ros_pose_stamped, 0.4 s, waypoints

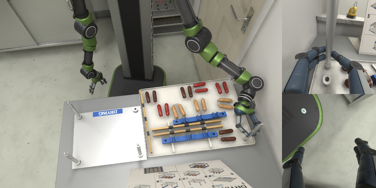R 146 -272 413, 14 -10 -99, 81 -57 17, 126, tips 0 -75 146, 12 74 147, -12 74 147. L 562 663 852, 93 25 -26, 26 -97 0, 10, tips 0 13 145, 12 -14 146, -12 -14 146. Base. Camera 959 277 1820, -49 -13 -87, -15 99 -6
right_pose: {position: {x: 0.1462, y: -0.2718, z: 0.4127}, orientation: {x: 0.884, y: 0.459, z: 0.040, w: 0.076}}
right_gripper: {position: 0.1261}
right_thumb: {thumb_x: 0.0000, thumb_y: -0.0749, thumb_z: 0.1456}
right_index: {index_x: 0.0115, index_y: 0.0737, index_z: 0.1467}
right_middle: {middle_x: -0.0115, middle_y: 0.0737, middle_z: 0.1467}
left_pose: {position: {x: 0.5622, y: 0.6633, z: 0.8517}, orientation: {x: -0.787, y: -0.103, z: -0.603, w: 0.079}}
left_gripper: {position: 0.0104}
left_thumb: {thumb_x: 0.0000, thumb_y: 0.0132, thumb_z: 0.1452}
left_index: {index_x: 0.0115, index_y: -0.0144, index_z: 0.1463}
left_middle: {middle_x: -0.0115, middle_y: -0.0143, middle_z: 0.1464}
base: {forward: 0.0000, left: 0.0000, turn_left: 0.000}

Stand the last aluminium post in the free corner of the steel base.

right_pose: {position: {x: 0.1461, y: -0.2719, z: 0.4126}, orientation: {x: 0.884, y: 0.459, z: 0.041, w: 0.075}}
right_thumb: {thumb_x: 0.0000, thumb_y: -0.0748, thumb_z: 0.1456}
right_index: {index_x: 0.0115, index_y: 0.0736, index_z: 0.1468}
right_middle: {middle_x: -0.0115, middle_y: 0.0736, middle_z: 0.1468}
left_pose: {position: {x: 0.5526, y: 0.5999, z: 0.9051}, orientation: {x: -0.786, y: -0.103, z: -0.604, w: 0.080}}
left_gripper: {position: 0.0000}
left_thumb: {thumb_x: 0.0000, thumb_y: 0.0007, thumb_z: 0.1400}
left_index: {index_x: 0.0115, index_y: -0.0054, index_z: 0.1429}
left_middle: {middle_x: -0.0115, middle_y: -0.0052, middle_z: 0.1430}
base: {forward: 0.0000, left: -0.0001, turn_left: 0.000}
